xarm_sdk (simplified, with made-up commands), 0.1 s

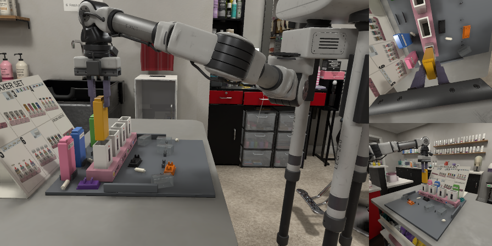R 794 108 226, 0 0 -100, -100 4 0, 25. Base. Camera 589 871 379, -3 -96 -26, -100 3 2
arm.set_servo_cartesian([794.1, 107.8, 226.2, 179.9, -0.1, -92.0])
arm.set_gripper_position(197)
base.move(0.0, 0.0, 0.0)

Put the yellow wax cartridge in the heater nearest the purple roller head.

arm.set_servo_cartesian([793.8, 108.7, 219.2, 180.0, -0.1, -92.5])
arm.set_gripper_position(106)
